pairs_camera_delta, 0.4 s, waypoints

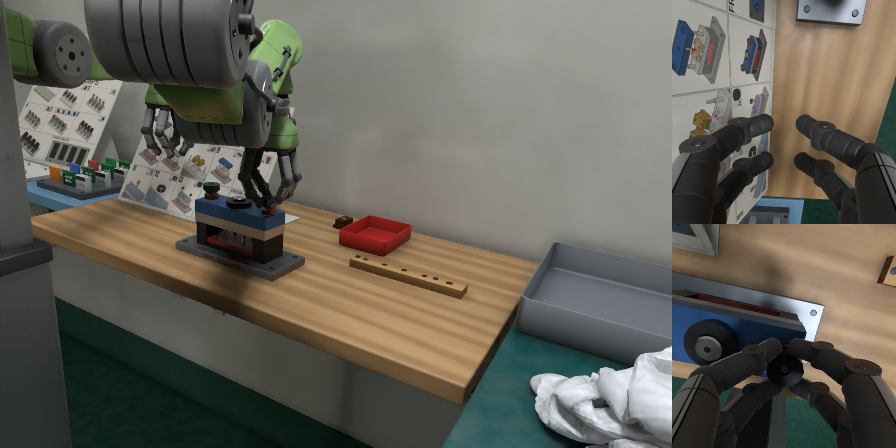R -120 -45 922, -7 95 32, 95 16 -26, 4, tips 19 -9 146, 18 11 146, -18 11 146, -18 -9 146. L -356 -161 1110, -7 95 32, -47 25 -85, 18, tips 19 17 147, 18 -17 147, -18 -17 147, -18 17 147. Base. Camera 388, 7 -95 -32

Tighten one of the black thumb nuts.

R: position x=+0 y=+1 z=+0 grip=-4 thumb thumb_x=+0 thumb_y=+7 thumb_z=-3 index index_x=+1 index_y=-12 index_z=-5 middle middle_x=+1 middle_y=-11 middle_z=-4 ring ring_x=+1 ring_y=+13 ring_z=-6 | L: position x=+50 y=+4 z=-14 rotation rx=+1.8 ry=-25.6 rz=-8.5 grip=+1 thumb thumb_x=+0 thumb_y=+0 thumb_z=+0 index index_x=+0 index_y=+0 index_z=+0 middle middle_x=+0 middle_y=+0 middle_z=+0 ring ring_x=+0 ring_y=+0 ring_z=+0 | base forward=+0 left=+0 turn_left=+0.0
